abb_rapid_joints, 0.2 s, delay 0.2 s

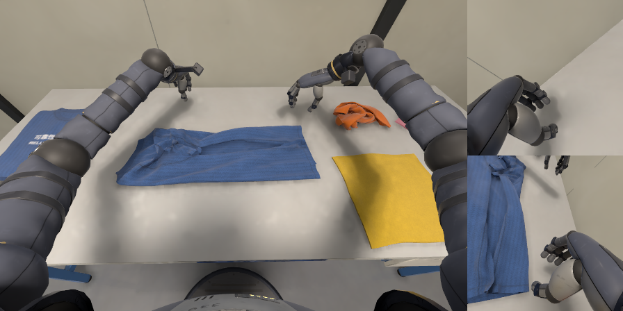R joints 74 37 -59 61 95 -75 -46, 664 -236 933, 0 0 -100, 45 89 -1, 44, tips 15 18 124, 21 76 125, 4 77 125, -12 77 121, -27 79 110. L joints 67 26 -53 71 36 -65 33, 748 178 929, 17 -1 -99, -98 6 -17, 36, tips 15 -21 124, 21 -72 125, 4 -72 125, -13 -73 122, -28 -75 109. Torso joints 639. Base. Head 0 52. Camera 125 0 1343, 61 0 -79, 0 -100 0
T_ROB_R: MoveAbsJ [74.0,37.4,-59.2,61.0,94.6,-75.5,-46.2], vmax, fine, tool0;
T_ROB_R: g_MoveTo 43.9;
T_ROB_R: Set_thumb [15.0,17.5,124.0];
T_ROB_R: Set_index [20.9,76.3,125.4];
T_ROB_R: Set_middle [4.1,76.6,125.3];
T_ROB_R: Set_ring [-12.4,76.9,121.4];
T_ROB_R: Set_little [-27.5,79.4,109.6];
T_ROB_L: MoveAbsJ [66.6,25.9,-53.3,70.9,36.4,-65.5,32.8], vmax, fine, tool0;
T_ROB_L: g_MoveTo 36.0;
T_ROB_L: Set_thumb [14.9,-21.2,124.3];
T_ROB_L: Set_index [21.2,-72.2,125.3];
T_ROB_L: Set_middle [4.1,-72.4,125.3];
T_ROB_L: Set_ring [-12.7,-73.2,121.6];
T_ROB_L: Set_little [-27.7,-75.0,109.4];
Set_torso [639.1];
Set_base [0.0,0.0,0.0];
Set_head [0.1,52.1];

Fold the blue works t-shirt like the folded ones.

T_ROB_R: MoveAbsJ [73.6,37.3,-59.2,60.8,94.5,-75.1,-46.6], vmax, fine, tool0;
T_ROB_R: g_MoveTo 43.8;
T_ROB_R: Set_thumb [15.0,17.7,124.0];
T_ROB_R: Set_index [20.9,76.6,125.4];
T_ROB_R: Set_middle [4.1,76.5,125.3];
T_ROB_R: Set_ring [-12.4,76.8,121.4];
T_ROB_R: Set_little [-27.4,78.7,109.6];
T_ROB_L: MoveAbsJ [65.5,28.8,-52.5,74.2,37.2,-67.8,33.6], vmax, fine, tool0;
T_ROB_L: g_MoveTo 34.4;
T_ROB_L: Set_thumb [14.9,-22.3,124.3];
T_ROB_L: Set_index [20.2,-72.2,125.3];
T_ROB_L: Set_middle [4.1,-71.8,124.9];
T_ROB_L: Set_ring [-12.7,-71.0,121.6];
T_ROB_L: Set_little [-27.7,-72.8,109.4];
Set_head [0.0,52.1];
